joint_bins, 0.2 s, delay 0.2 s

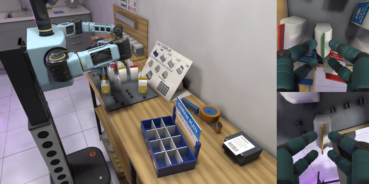R joints 95 -1 -103 100 -88 77 27, 320 95 146, 0 0 -100, -29 -96 0, 16, tips 19 -16 131, 19 16 131, -19 16 131, -19 -16 131. L joints 80 55 -85 86 -95 87 -142, 524 314 148, -1 0 -100, -99 -11 1, 17, tips 19 17 131, 19 -17 131, -19 -17 131, -19 17 131. Torso joints 782. Base. Camera 62 -974 768, 35 74 -57, 90 -44 -1

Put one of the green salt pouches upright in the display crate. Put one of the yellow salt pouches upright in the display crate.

125 127 124 124 125 125 126 37 128 128 128 128 128 128 128 128 128 128 128 128 124 129 127 128 126 122 128 40 128 128 128 128 128 128 128 128 128 128 128 128 128 128 128 128
